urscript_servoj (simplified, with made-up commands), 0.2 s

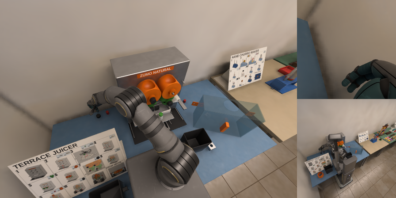R joints -26 52 4 78 15 10 -22, 573 314 120, 5 4 -100, 81 59 6, 46, tips 13 10 104, 18 69 105, 3 68 105. Torso joints 578. Base. Camera 12 132 786, 60 -23 -77, -36 -93 0
servoj([-0.4493, 0.9066, 0.0757, 1.3633, 0.2548, 0.1782, -0.3869])
rq_move(111)
set_thumb([0.013, 0.010, 0.104])
set_index([0.018, 0.069, 0.105])
set_middle([0.003, 0.068, 0.105])
set_torso([0.578])
set_base([0.000, 0.000, 0.0000])

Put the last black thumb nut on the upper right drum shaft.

servoj([-0.4367, 1.0850, 0.1060, 1.2162, 0.2402, 0.1388, -0.4151])
rq_move(109)
set_index([0.017, 0.068, 0.105])
set_middle([0.004, 0.068, 0.105])
set_base([0.000, 0.000, -0.0001])
